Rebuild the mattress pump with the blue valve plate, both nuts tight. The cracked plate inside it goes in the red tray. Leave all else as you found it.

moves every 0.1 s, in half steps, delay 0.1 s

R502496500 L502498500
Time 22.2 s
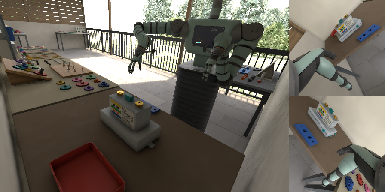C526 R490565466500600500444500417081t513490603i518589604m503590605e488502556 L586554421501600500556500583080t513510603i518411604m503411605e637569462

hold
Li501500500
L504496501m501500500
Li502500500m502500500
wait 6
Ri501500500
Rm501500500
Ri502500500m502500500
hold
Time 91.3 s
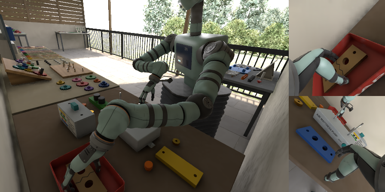C526 R511594416500600500430500429068t512499604i520580606m506580605e493562498 L467600307498600501570500571064t513499605i520423605m505422605e553559351

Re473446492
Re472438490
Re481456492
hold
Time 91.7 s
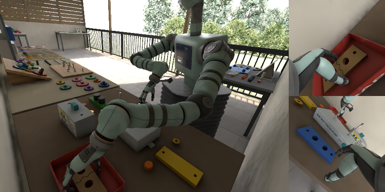C526 R511594416500600500430500429068t512499604i520580606m506580605e489553497 L467600307498600501570500571064t513499605i520422605m505422605e553559351

hold
R502496498 L502492502
R511496480 L502472502
R517496459 L502450502
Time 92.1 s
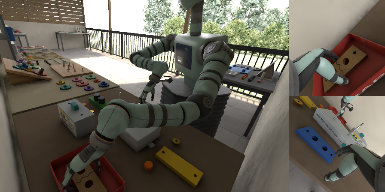C526 R511594415500600500430500429068t512499604i520580606m506580605e488551496 L467599307498600501570500571064t513499605i520422605m505422605e553559351

R524496438 L503446503
R529496424500498500500 L503452503
R526496438 L502470502
R517496459
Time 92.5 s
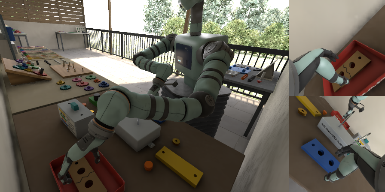C526 R516594400500600501431501428068t513499604i520580606m506580605e494550484 L467589307498600501570500571064t513499605i520422605m505422605e553557349

R511496480
hold
hold
hold
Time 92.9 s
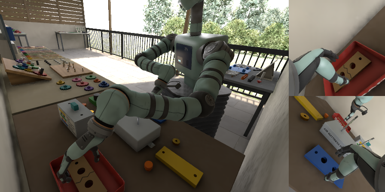C526 R518594396500600500431500428068t512499604i520580606m506580605e497550479 L467589307498600501570500571064t513499605i520422605m505422605e553556349

hold
hold
Re497490497
Re491470494
Re488450489
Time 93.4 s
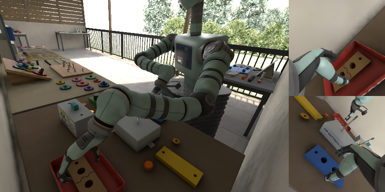C526 R518594396500600500431500428068t513499604i520580606m506580605e497549478 L467589307498600501570500571064t513499605i520422605m505422605e553556349

Re489442485
R500496502e492458490
Re497484495
hold
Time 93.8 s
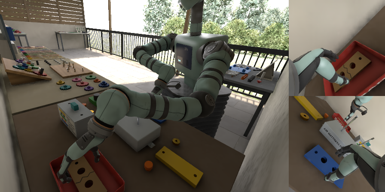C526 R518594396500600500431500428068t512499604i520580606m506580605e495539476 L467589307498600501570500571064t513499605i520422605m505422605e553556349

hold
R502500502
R502512500
R502526500t500503500i500498500m500497500
R502528502t500505500i500496500m500495500
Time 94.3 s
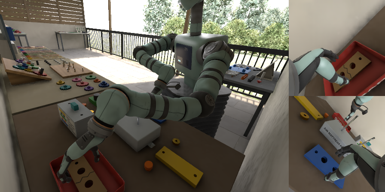C526 R518595396500600500431500428068t512499604i520580606m506580605e495539476 L467589307498600501570500571064t513499605i520422605m505422605e553556349

R502522502t500505500m500495500
R502510502t500505500i500496500m500495500
Rt500505500i500496500m500495500
Rt500505500i500496500m500495500
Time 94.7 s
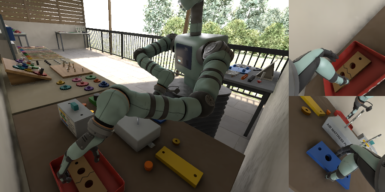C526 R518601396500600500431500428058t513504604i520576606m506574605e496542476 L467589307498600501570500571064t513499605i520422605m505422605e553556349

Rt500505500i500496500m500495500
R502498502t500499500i500496500m499500500
Rt500499500i500496500
Rt500504500i500499500m500498500
Rt501512500i500498500m500495500
